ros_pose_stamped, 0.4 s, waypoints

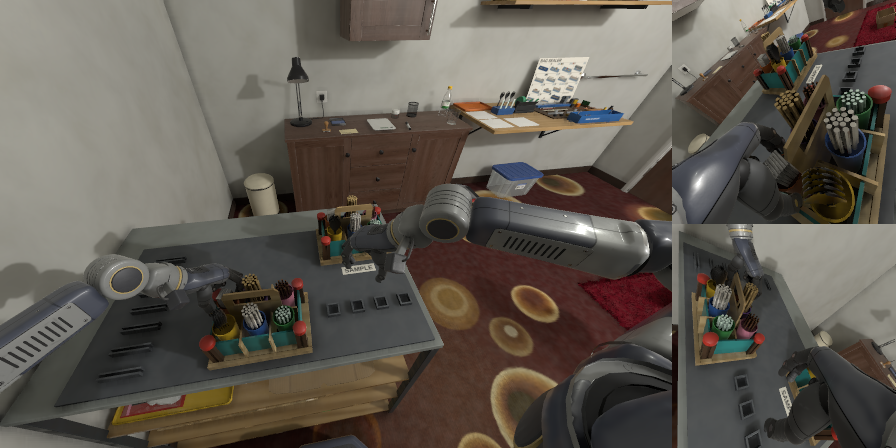R 433 -129 212, 0 0 -100, 71 71 0, 58, tips 15 10 124, 24 83 125, 6 83 126, -10 40 66, -22 39 60. L 463 196 114, -11 -12 -99, -76 65 1, 55, tips 14 -11 124, 23 -81 125, 6 -81 125, -10 -42 58, -22 -41 52. Base. Camera 116 -13 647, 73 -12 -67, -16 -99 0
right_pose: {position: {x: 0.4327, y: -0.1290, z: 0.2117}, orientation: {x: -0.383, y: -0.924, z: -0.001, w: 0.002}}
right_gripper: {position: 0.0583}
right_thumb: {thumb_x: 0.0146, thumb_y: 0.0098, thumb_z: 0.1245}
right_index: {index_x: 0.0241, index_y: 0.0829, index_z: 0.1254}
right_middle: {middle_x: 0.0062, middle_y: 0.0832, middle_z: 0.1255}
right_ring: {ring_x: -0.0098, ring_y: 0.0401, ring_z: 0.0658}
right_little: {little_x: -0.0217, little_y: 0.0387, little_z: 0.0599}
left_pose: {position: {x: 0.4625, y: 0.1964, z: 0.1143}, orientation: {x: 0.420, y: -0.904, z: 0.032, w: 0.076}}
left_gripper: {position: 0.0546}
left_thumb: {thumb_x: 0.0137, thumb_y: -0.0115, thumb_z: 0.1243}
left_index: {index_x: 0.0234, index_y: -0.0810, index_z: 0.1251}
left_middle: {middle_x: 0.0063, middle_y: -0.0811, middle_z: 0.1249}
left_ring: {ring_x: -0.0101, ring_y: -0.0416, ring_z: 0.0580}
left_little: {little_x: -0.0220, little_y: -0.0405, little_z: 0.0525}
base: {forward: 0.0000, left: 0.0000, turn_left: 0.000}

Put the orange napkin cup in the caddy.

right_pose: {position: {x: 0.4325, y: -0.1290, z: 0.2117}, orientation: {x: -0.383, y: -0.924, z: -0.001, w: 0.002}}
right_gripper: {position: 0.0584}
right_thumb: {thumb_x: 0.0147, thumb_y: 0.0103, thumb_z: 0.1245}
right_index: {index_x: 0.0240, index_y: 0.0831, index_z: 0.1254}
right_middle: {middle_x: 0.0062, middle_y: 0.0834, middle_z: 0.1255}
right_ring: {ring_x: -0.0098, ring_y: 0.0406, ring_z: 0.0653}
right_little: {little_x: -0.0215, little_y: 0.0387, little_z: 0.0599}
left_pose: {position: {x: 0.4626, y: 0.1967, z: 0.1198}, orientation: {x: 0.420, y: -0.904, z: 0.032, w: 0.076}}
left_gripper: {position: 0.0583}
left_thumb: {thumb_x: 0.0146, thumb_y: -0.0096, thumb_z: 0.1243}
left_index: {index_x: 0.0234, index_y: -0.0834, index_z: 0.1251}
left_middle: {middle_x: 0.0063, middle_y: -0.0834, middle_z: 0.1249}
left_ring: {ring_x: -0.0101, ring_y: -0.0401, ring_z: 0.0655}
left_little: {little_x: -0.0209, little_y: -0.0390, little_z: 0.0589}
base: {forward: 0.0000, left: -0.0001, turn_left: 0.000}
